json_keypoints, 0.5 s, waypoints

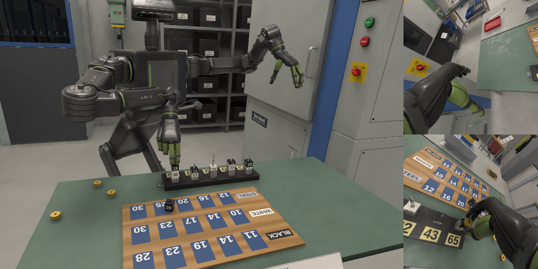R 397 -183 106, 1 0 -100, 78 -63 1, 19, tips 14 29 124, 23 63 125, 6 62 124, -10 43 56, -22 42 51. L 502 330 335, 0 0 -100, -100 0 0, 96, tips 15 12 123, 21 -106 124, 4 -106 125, -13 -107 122, -28 -104 102. Base. Camera 994 -674 480, -65 68 -34, 71 70 3
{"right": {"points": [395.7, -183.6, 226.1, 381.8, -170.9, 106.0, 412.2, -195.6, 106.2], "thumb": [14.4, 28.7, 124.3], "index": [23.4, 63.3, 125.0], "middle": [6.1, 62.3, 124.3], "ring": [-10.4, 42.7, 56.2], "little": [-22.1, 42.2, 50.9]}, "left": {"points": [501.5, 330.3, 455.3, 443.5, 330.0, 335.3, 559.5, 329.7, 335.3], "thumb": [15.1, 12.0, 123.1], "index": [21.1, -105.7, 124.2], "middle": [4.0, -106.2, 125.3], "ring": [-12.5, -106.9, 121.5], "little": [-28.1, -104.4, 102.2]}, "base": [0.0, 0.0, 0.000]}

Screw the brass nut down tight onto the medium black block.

{"right": {"points": [397.1, -183.9, 225.1, 370.1, -180.2, 104.9, 425.4, -187.8, 105.3], "thumb": [14.8, 20.5, 124.4], "index": [23.4, 71.3, 124.9], "middle": [6.1, 71.4, 124.8], "ring": [-10.4, 41.1, 61.8], "little": [-21.5, 40.5, 55.6]}, "left": {"points": [501.5, 330.0, 455.8, 443.4, 329.8, 335.8, 559.4, 329.5, 335.8]}, "base": [0.1, 0.1, 0.001]}
